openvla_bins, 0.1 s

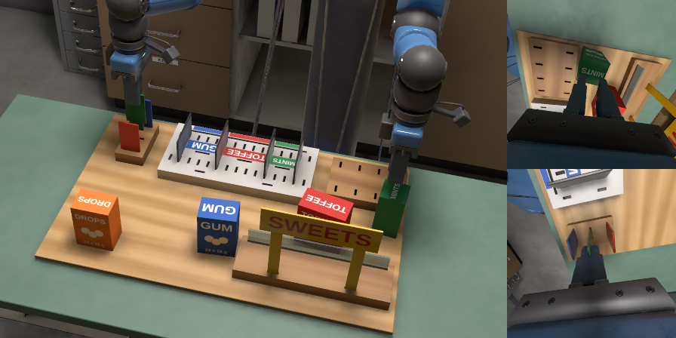R -240 -144 1469, -5 72 69, -23 66 -71, 3. L 261 5 1336, -6 76 64, -21 62 -75, 20. Base. Camera 1078, 5 -72 -70

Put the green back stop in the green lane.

138 122 122 120 125 130 0 128 128 128 128 128 128 55 128 128 128
